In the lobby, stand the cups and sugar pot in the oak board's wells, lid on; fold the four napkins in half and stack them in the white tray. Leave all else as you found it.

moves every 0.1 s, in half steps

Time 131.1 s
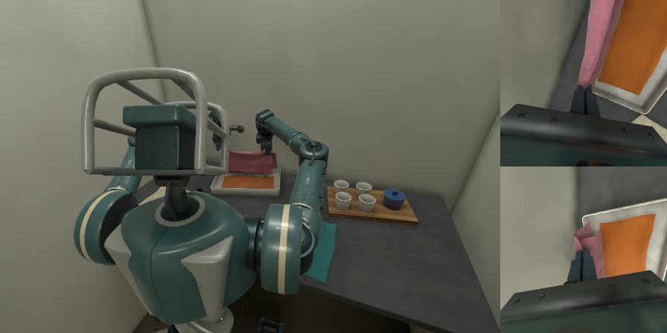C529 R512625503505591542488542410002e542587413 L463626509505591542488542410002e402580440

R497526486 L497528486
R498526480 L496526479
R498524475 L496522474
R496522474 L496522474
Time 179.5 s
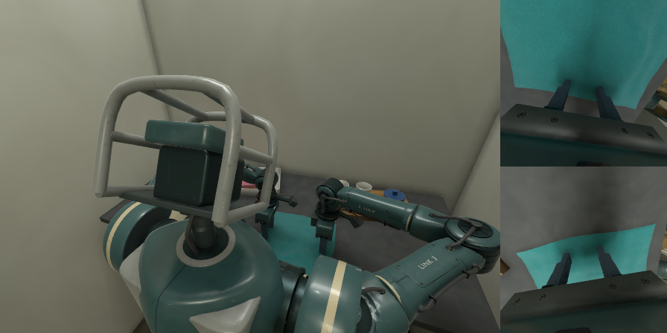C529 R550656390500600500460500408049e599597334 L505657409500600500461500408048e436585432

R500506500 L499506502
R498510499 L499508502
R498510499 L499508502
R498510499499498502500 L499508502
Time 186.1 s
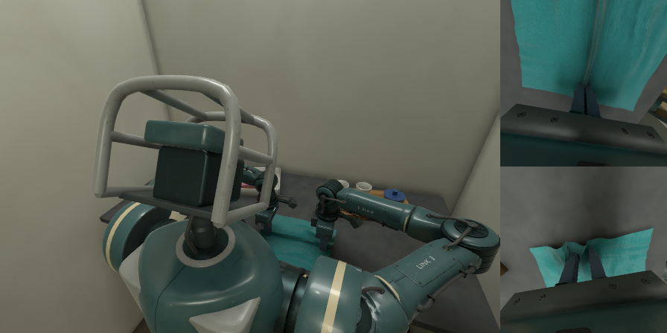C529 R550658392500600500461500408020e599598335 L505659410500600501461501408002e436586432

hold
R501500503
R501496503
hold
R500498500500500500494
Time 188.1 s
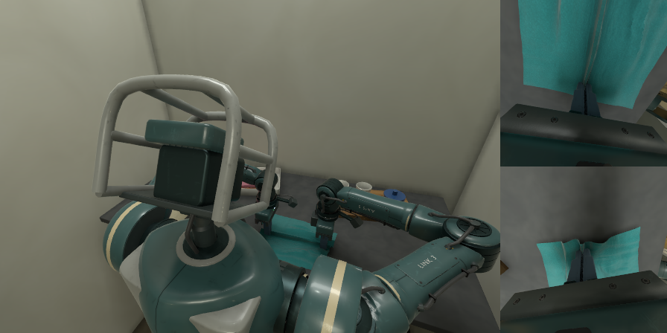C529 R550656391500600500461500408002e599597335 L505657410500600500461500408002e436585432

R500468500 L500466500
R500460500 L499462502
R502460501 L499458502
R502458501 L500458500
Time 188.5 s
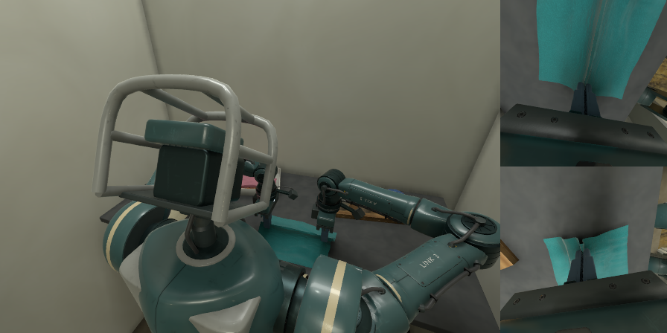C529 R550648391500600500461500408002e599593334 L505649410500600500461500408002e435582432

R500456500 L500456500e497474492
R500452500 L500452500e495472491
R500448500 L500446500e495474491
R502444501 L500444500e495476491
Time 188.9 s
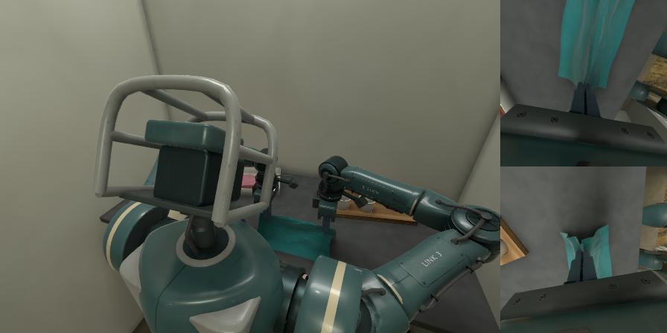C529 R550637391500600500461500408002e598589334 L505638410500600500461500408002e434577430

R502442501 L499444502e495474491
R502440501 L499442502e496474489
R500442500 L500442500
R500444500 L500444500
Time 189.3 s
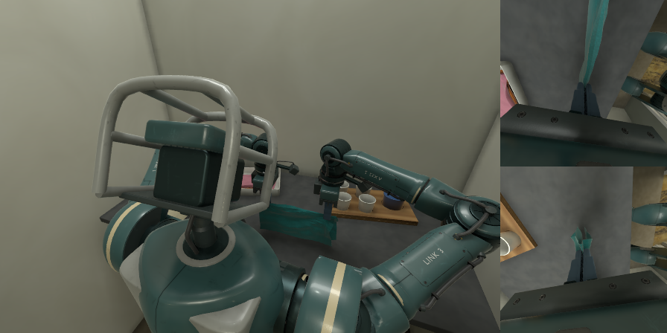C529 R550624391500600500461500408002e597584334 L505626410500600500461500408002e432571428

R502448501 L500448500
R502462501501502498500 L500462500
R500478500 L500478500
R500490500 L500490500
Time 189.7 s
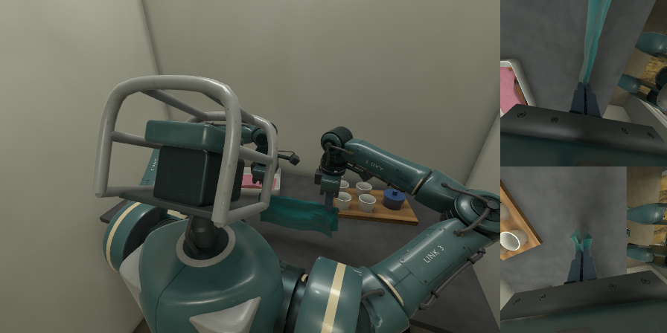C529 R550617391500600500461500408002e596580334 L505619410500600500461500408002e432568427

hold
hold
hold
hold
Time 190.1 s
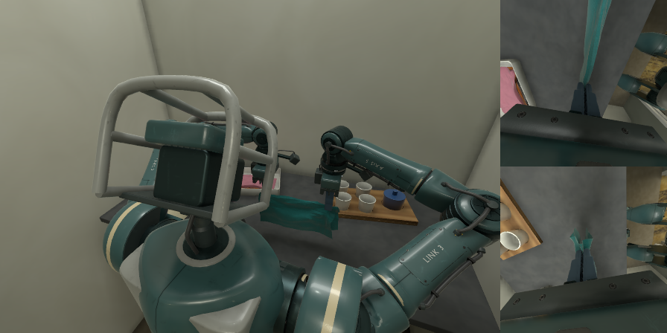C529 R550617391500600500461500408002e596580334 L505618410500600500461500408002e432568426

hold
L497500501
hold
L499500502
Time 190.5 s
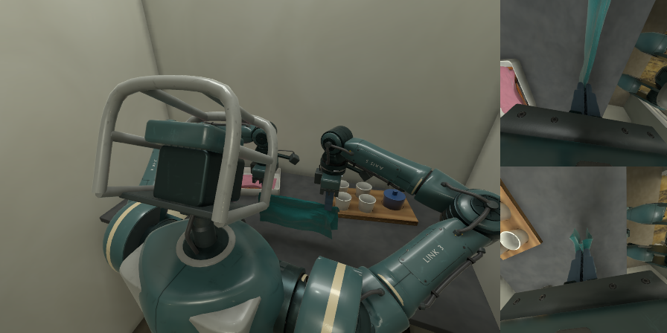C529 R550617391500600500461500408002e596580334 L505618410500600500461500408002e432568427

hold
hold
hold
hold
hold
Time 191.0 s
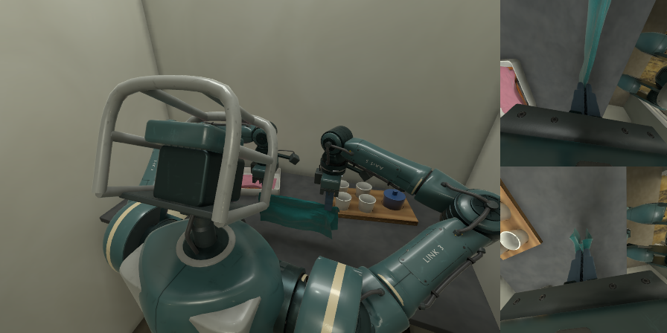C529 R550617391500600500461500408002e596580334 L505618410500600500461500408002e432568427

hold
hold
hold
B501502503
B505507514
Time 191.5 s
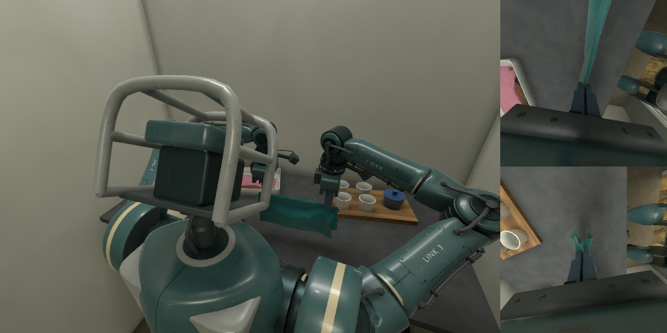C529 R549617392500600501461500408002e596580335 L504618410500600500462500408002e432568427

B511515529
R498500504498500499500 B516524544
L497502503 B519530554
B520532558
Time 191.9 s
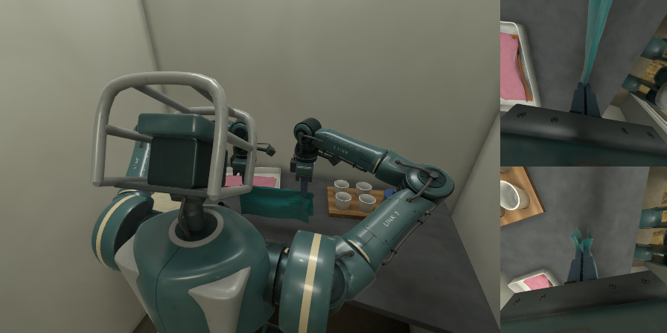C529 R532617412500600500474500403002e587580358 L485619425500600500474500403002e414568431

B520531558
B518528554
B515523544
B510516529
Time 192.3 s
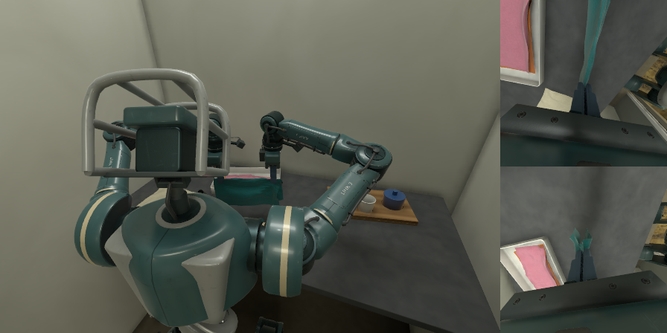C529 R511617432500600500488500401002e572580389 L463619437501600500489500401002e390568433

B505507513
hold
hold
hold
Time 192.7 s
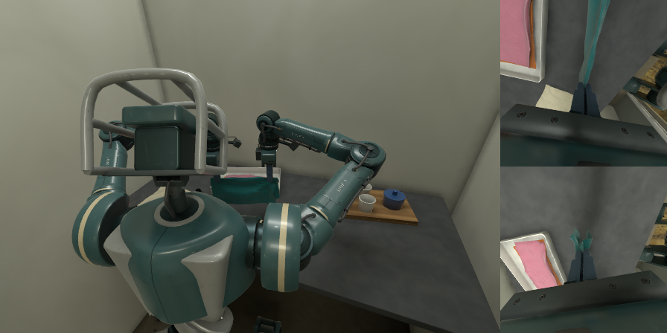C529 R510617433500600500489500401002e570580393 L461619438500600500490500401002e387568433

hold
hold
hold
R500500500 L500500500
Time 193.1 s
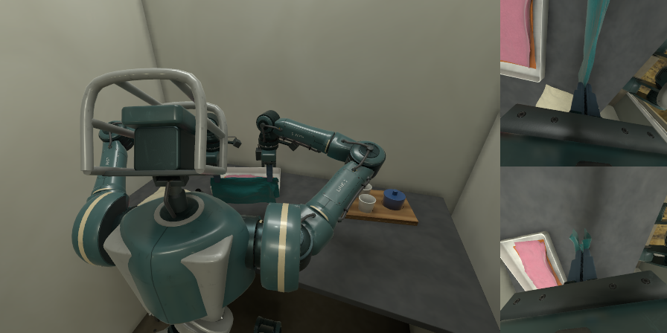C529 R510617433500600500489500401002e570580393 L461619438500600500490500401002e387568433

R499500502 L499500502
R501500512 L500498511502500501500
R503500523504498500500 L500498524
R503498543507498499500 L503498543506500501500
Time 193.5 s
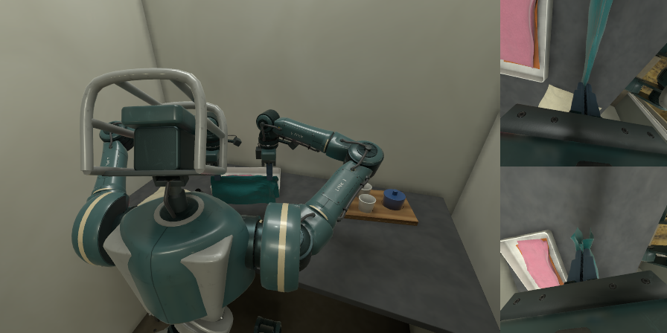C529 R510617437500600502490502401002e569580393 L461618442500600501490501401002e387569433

R504496561509500500500 L504496561509500500500
R504496571510500498500 L504494571512500499500
R505496574512500499500 L506496577512500499500e512500503
R505496574512500499500 L506496577513500499500
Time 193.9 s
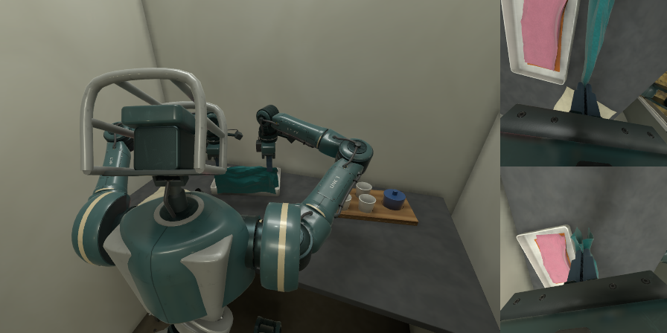C529 R511616452501600509490509401002e565580398 L462617457501600509490509401002e389570434

R507496575513500499500 L506494577513500499500
R504496576513500499500 L505494574512500499500
R504496576512500499500 L505494574512500499500
R505496574512500497500 L506494577512500499500
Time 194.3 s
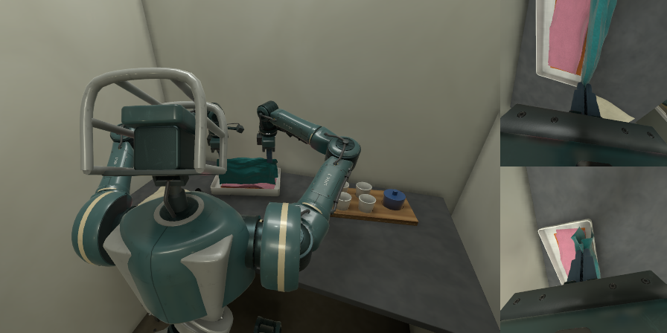C529 R512615468502599517490517402002e559580403 L464616473502599517490517402002e393571435

R505496574512500497500 L506496577512500499500e525502502
R505496574513500499500 L506494577513500499500
R505496574513502499500 L507492575513500499500
R507494575512502499500 L506494577513500499500
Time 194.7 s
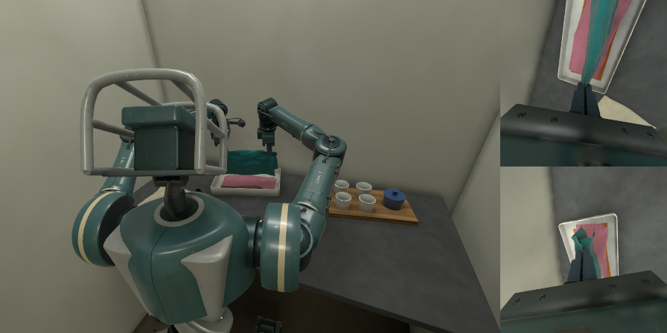C529 R513614484503597525489525404002e551581408 L465615489502597525490525404002e400572436

R505494574512500499500 L504494576512502499500
R504496571512500499500 L504496571512502497500
R502502564512500499500 L504500565512500497500
R500510550512500499500 L502508551512500499500
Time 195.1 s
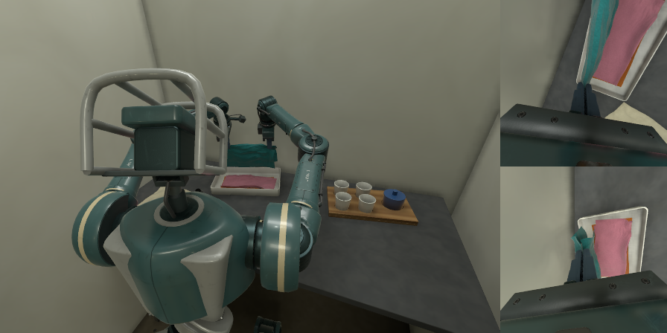C529 R514613498503594533490533406002e541581413 L466615504504594533490533406002e407576437

R497518536512500499500 L499518537511502500500e508504501
R495524522510502498500 L497524523509502500500e492506503
R494528513509502500500 L496528514509502500500e485510504
R494530508509502500500 L495530511507500499500
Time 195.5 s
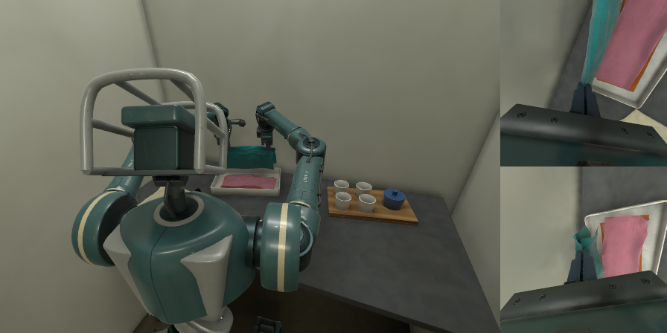C529 R513619503505592539489539409002e540584414 L465620508504592539488539409002e407577438

R495528507506502501500 L495528511507500499500
R496518505504500500500 L497520507505500498500
R498512504 L498512505
R499506502502500501500
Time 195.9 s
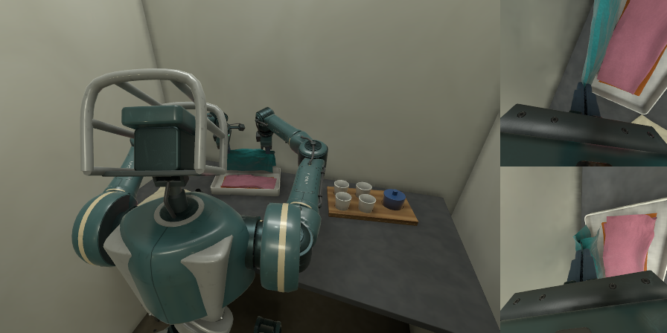C529 R512623504505591541488542410002e541586414 L464624510505591541489542410002e405580439

hold
hold
hold
hold
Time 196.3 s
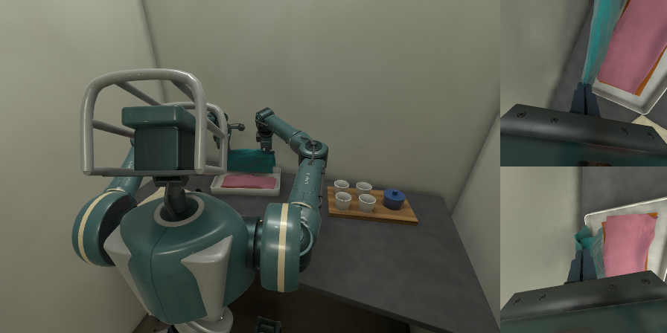C529 R512623504505591542488542410002e541587414 L464624510505591541489542410002e405580439

hold
R503500499 L501500498
hold
L501498498
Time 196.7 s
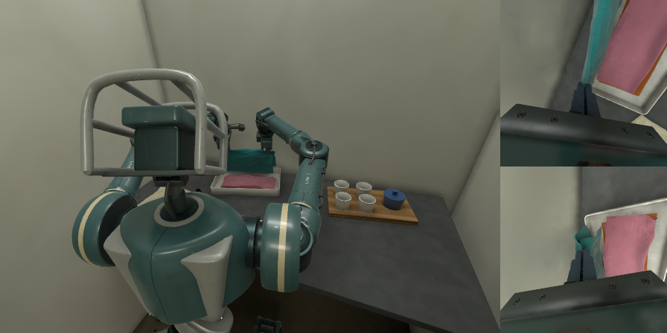C529 R513623504505591542488542410002e542587414 L464624510505591541489542410002e405580439

hold
L500500500
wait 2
R500504500 L500504500
R500508500 L500508500
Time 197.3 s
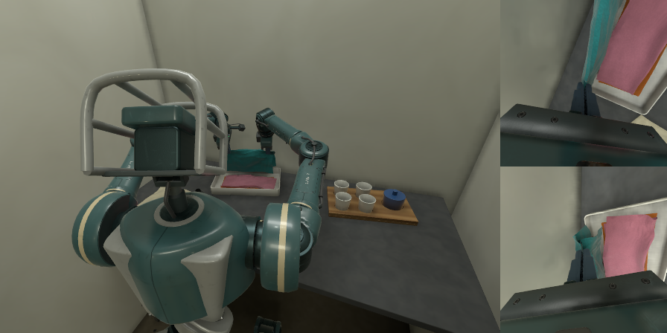C529 R513623504505591542488542410002e542587414 L465624510505591541489542410002e405580439

R500516500 L499518502
R500524500 L499524502
R499528497 L501528498
R500528496 L500526496502502501500
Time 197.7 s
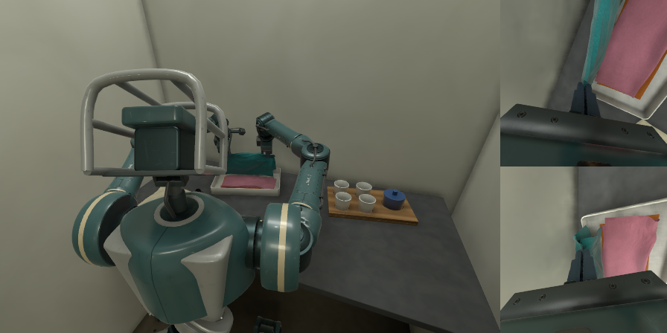C529 R513628503505591542488542410002e543589414 L464629510505591542489542410002e404582439

R499526488 L499526488
R498524484 L498524484
R497520481 L498522480
R496518479e523500488 L497520477
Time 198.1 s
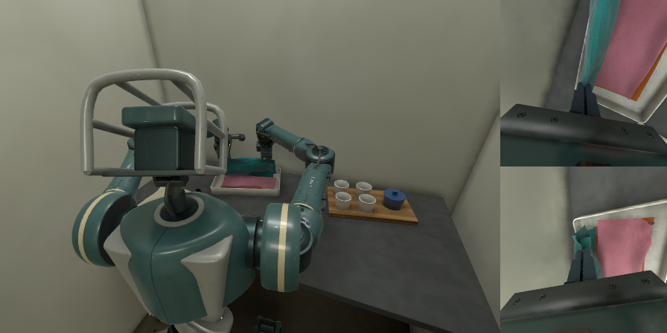C529 R512633500505591542488542410002e547591413 L464634506505591542488542410002e400583440

R497518477e523500488 L497518477
R498518475e523502488 L497518477
R498518475500500500500e519502491 L497518477
R495518476 L495518476
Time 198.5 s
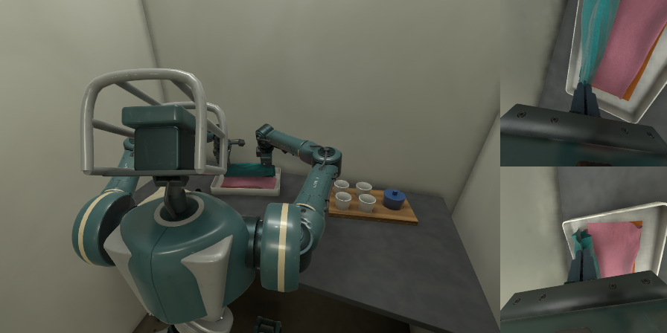C529 R511637495505591542488542410002e551591411 L463638501505591542488542410002e397583440

R497516477503500499500 L495518476501500498500e484494497
R497518477 L497518477
R498518475502500501500 L497518477502500501500
R497518477502500501500 L498518475502500501500
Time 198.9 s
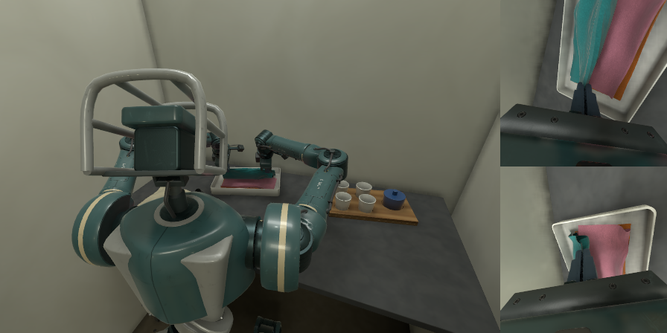C529 R511641490505590543488544411002e555592409 L463642496506590543488544411002e393583439

R499518478 L498518475503500499500
R497518477503500499500 L497518477
R497518477 L497520477
R497518477503500499500 L497518477502500501500
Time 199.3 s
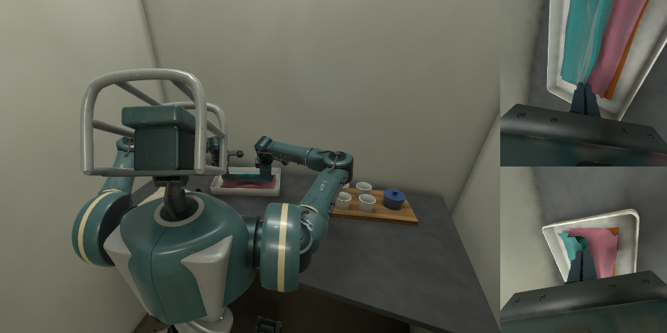C529 R510645485506589545488545412002e558593407 L462646491506589544488545411002e391584439

R497518477 L497518477504500500500
R497518477502500501500 L497518477
R497518477502500501500 L497518477
R498516480 L498516480
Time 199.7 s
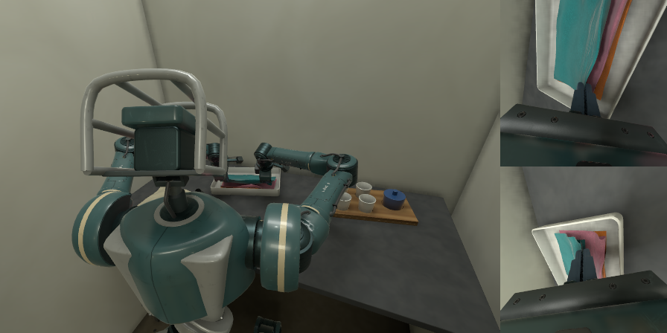C529 R510649480506589546488546412002e561594405 L462650486506589546489546412002e389584439

R498512484 L497512486
R498508490 L498508490
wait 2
L500500500
R500500500502500501500
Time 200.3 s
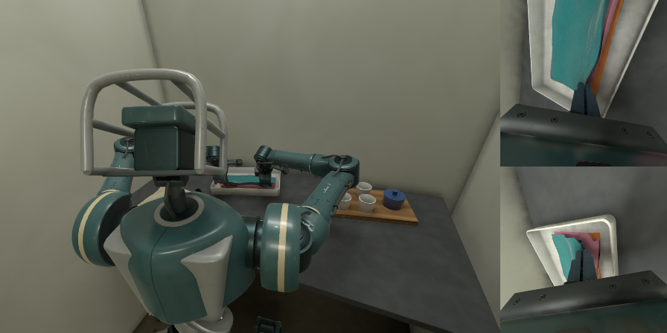C529 R509650478506589546488546412002e562595404 L461651485506589546489546412002e388585439

hold
hold
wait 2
R501500498
L501500498
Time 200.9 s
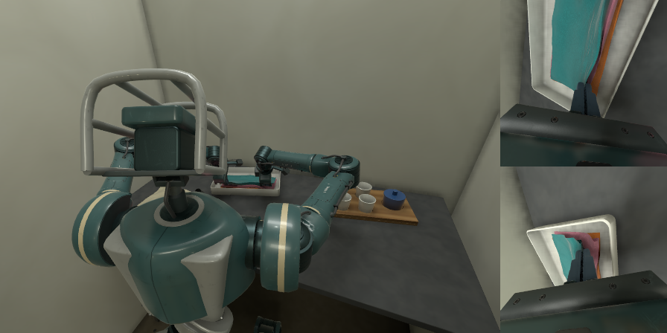C529 R509650478506588547488547412002e563595404 L461651484506589546489546412002e388585439

R500500496 L500502496
R499500493501502498500 L500502496502502501500
R499500493
R500500496500502500510 L498500499500502500510
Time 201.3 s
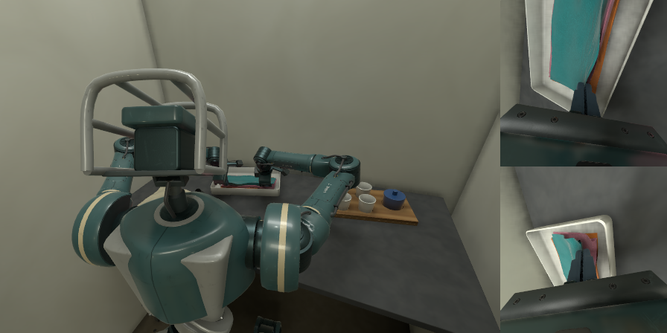C529 R509650477507588547488547413002e563595404 L461652484506588546488547413002e388585439

R501502498500500500508 L500500500500500500508
R500500500500500500500
R500500500
R500500500500500500508 L498500499500500500508
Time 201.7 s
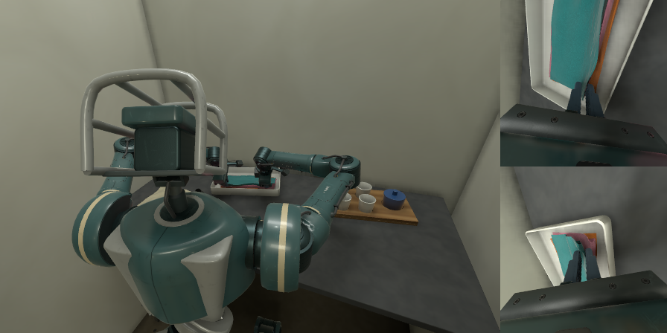C529 R509650477507588547487547413010e563595404 L461651484506588546488547413010e388585439

hold
hold
hold
hold
hold
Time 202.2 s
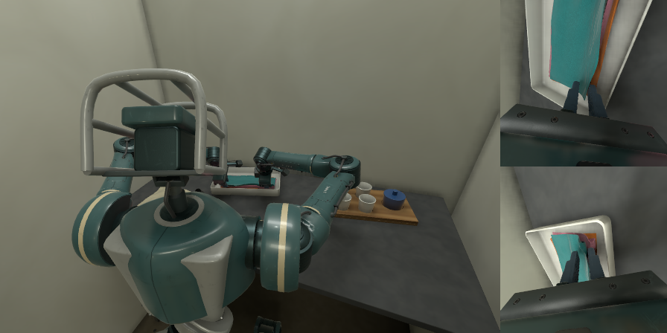C529 R509650477507588547488547413018e563595404 L461651484506588546488547413018e388585439

R499496497 L501496498
R500490496 L500492496
R500482491 L500482489
R497478486 L497476486
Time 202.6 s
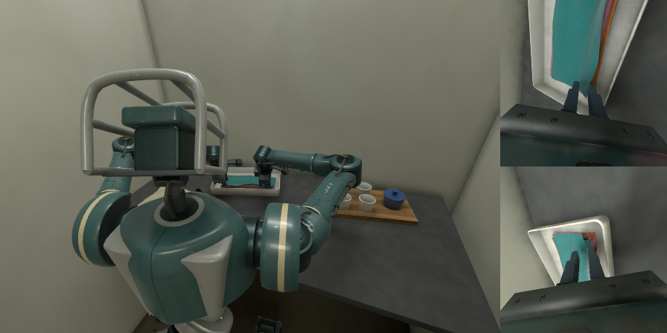C529 R509648475507588547488547413018e563594403 L461649482506588547488547413018e387584439

R497472481 L496474483e492478492
R497470481 L497472481
R496468479497502501500 L496470479497502501500
R492468474493502501506 L492468479494502499506
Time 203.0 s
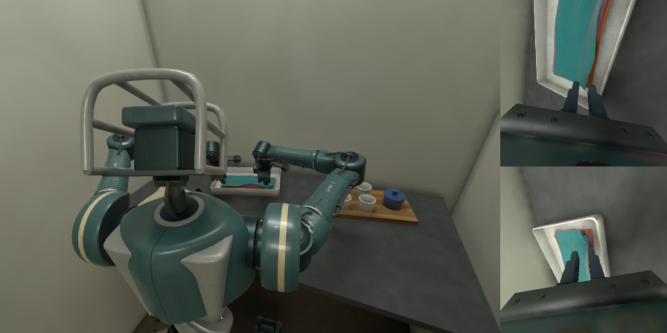C529 R508642471507589546487546412018e565591402 L460643478507589545487546412018e385580437

R481466468487504501500 L483466473487504501500
R469468460481506503506 L472466468481506503508
R454474460481508505500 L456474472481508505500
R438484462481508505500 L439484475481508505500
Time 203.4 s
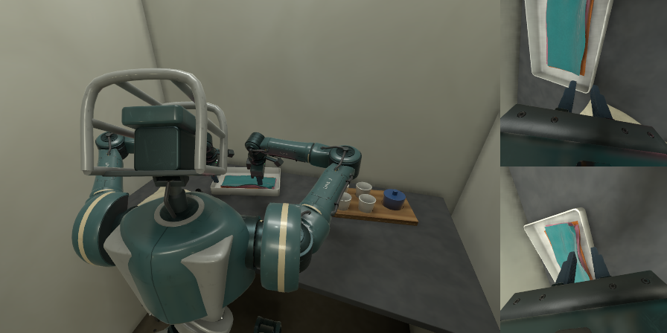C529 R502636464506593535483536408028e561587403 L454637473507593535483536408028e379577434

R423492466483508504500 L425492482482508505500
R412500471485510504505e436486536 L417498486485508504505e434504471
R408504471487510505500 L413502488487510505500
R408504471488510503503 L413502488487510505500
